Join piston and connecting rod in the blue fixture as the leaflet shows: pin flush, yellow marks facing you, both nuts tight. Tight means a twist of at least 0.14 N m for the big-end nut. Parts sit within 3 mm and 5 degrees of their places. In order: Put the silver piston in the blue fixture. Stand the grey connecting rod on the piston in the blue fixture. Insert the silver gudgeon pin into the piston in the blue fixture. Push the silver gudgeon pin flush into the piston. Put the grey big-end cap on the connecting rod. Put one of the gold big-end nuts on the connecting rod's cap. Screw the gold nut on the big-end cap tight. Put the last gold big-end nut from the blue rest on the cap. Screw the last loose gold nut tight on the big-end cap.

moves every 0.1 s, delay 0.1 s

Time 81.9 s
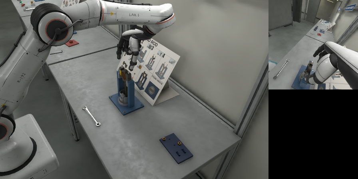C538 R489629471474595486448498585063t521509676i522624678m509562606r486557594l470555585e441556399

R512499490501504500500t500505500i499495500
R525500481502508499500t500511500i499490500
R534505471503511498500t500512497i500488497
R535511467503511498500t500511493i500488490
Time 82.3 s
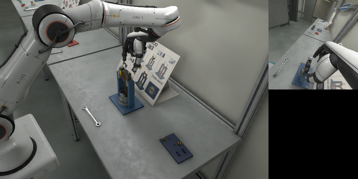C538 R498630465474596491457497590048t521519676i521614677m509562606r486557594l470555585e444556394

R533519464503510497500t501510485i502488480
R530526463502509497500t501507485i502489483
R524530463501507496500t500503492i502490490
R521533463500506495500t501506493i501490498
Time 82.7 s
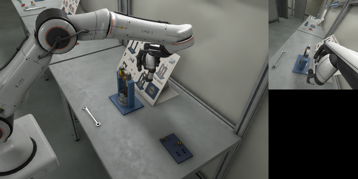C538 R513643448477597498470495595028t522530660i524597657m509562606r486557594l470555585e448557386

R518534464500505495500t502511495i501494500
R517535464500505495500t502510496i501495500
R516535464500505494500t501507499i501495500
R515535464500505493500
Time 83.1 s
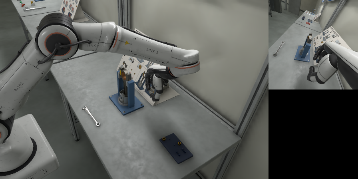C538 R521658432483599500478496598013t524541655i525589657m509562606r486557594l470555585e451558380

R515534464499506493500
R515534463499506494500t500501500
R515534463499506494500t500502500
R514534464499506493500t500502500
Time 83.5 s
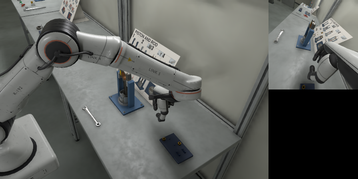C538 R529674416491600501487498599010t524543655i525588657m509562606r486557594l470555585e454560373

R513530468499505493500t500500499i500498499
R511525473499504494500t500502500i499500500
R508519480499504496500
R505513486499503497500
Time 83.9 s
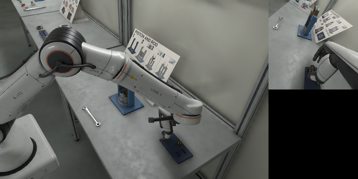C538 R534684406497600501493499600009t524545655i525588657m509562606r486557594l470555585e457563368

R502506492
hold
hold
hold
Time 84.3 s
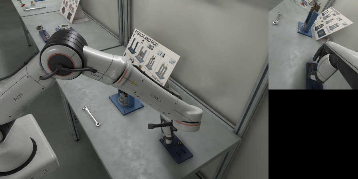C538 R535686404498600500494500600008t524545655i525588657m509562606r486557594l470555585e457563368

hold
R499499500500500499500
R500499501
hold
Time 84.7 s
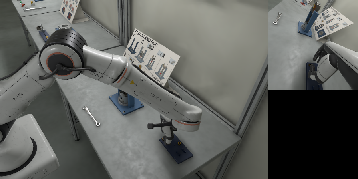C538 R535686404499600500494500600008t524545655i525588657m509562606r486557594l470555585e457563368

hold
hold
R499505499
R499511499
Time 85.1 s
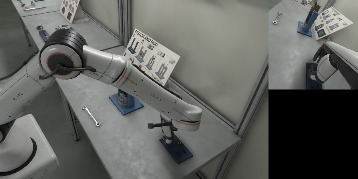C538 R535687404499600500494500600008t524545655i525588657m509562606r486557594l470555585e457564368

R499512499501499499500
R500508499
R499507499500500500500
R499507500
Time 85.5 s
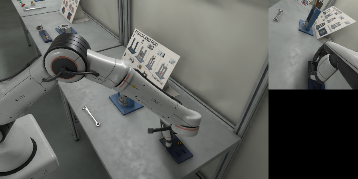C538 R535691404500600501494499600008t524545655i525588657m509562606r486557594l470555585e459566367

hold
R499500500
hold
hold
Rt500504500i501494500
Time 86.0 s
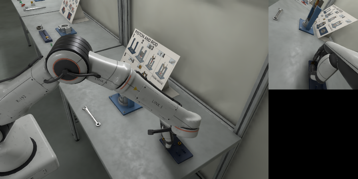C538 R535692404499600501494499600008t524545655i525588657m509562606r486557594l470555585e460567368

hold
Rt500504499i501494499
Rt500503499i500494499
Rt500503500i500495500
